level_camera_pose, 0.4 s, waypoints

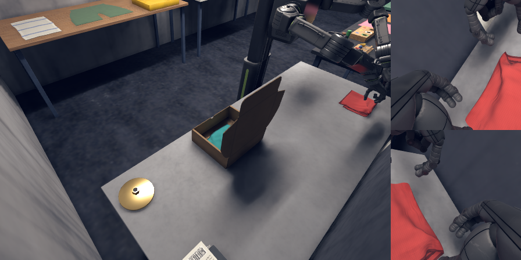R 944 698 922, 0 100 -1, 93 -1 -38, 36, tips 13 15 105, 20 64 105, 5 63 105, -8 33 56, -18 33 50. L 1046 700 1024, 0 100 0, -35 0 94, 36, tips 13 -15 105, 20 -64 105, 6 -64 105, -8 -34 55, -18 -32 50. Base. Camera 796, 1 71 70, 100 -1 0
R736675481500600499593499462036t500500500i500500500m500500500r500500500l500500500 L761675506500600500465500594036t500500500i500500500m500500500r500500500l500500500 B500500500

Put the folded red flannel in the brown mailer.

R744691478501600499592499460036l501500499 L768691500500600500464500593036r500500499
